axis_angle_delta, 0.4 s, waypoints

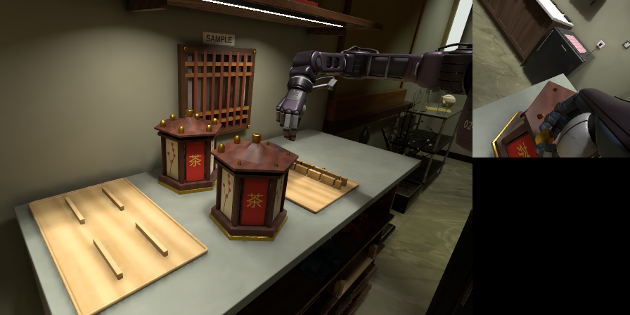R 454 -180 236, 0 -1 -100, 48 88 -1, 10, tips 12 26 104, 20 49 105, 5 48 105, -9 35 47, -18 35 43. Base. Camera 619 519 446, -3 -93 -37, -100 1 6

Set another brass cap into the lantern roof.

position: 9.6 10.0 1.3; rotation: 0.01 0.00 -1.00 14.8; gripper: 0.0; thumb: 0.2 1.1 -0.4; index: -0.1 -0.7 -0.2; middle: 0.0 -0.4 -0.2; ring: 0.0 0.0 0.0; little: 0.0 0.0 0.0
base: 0.0 0.0 0.0
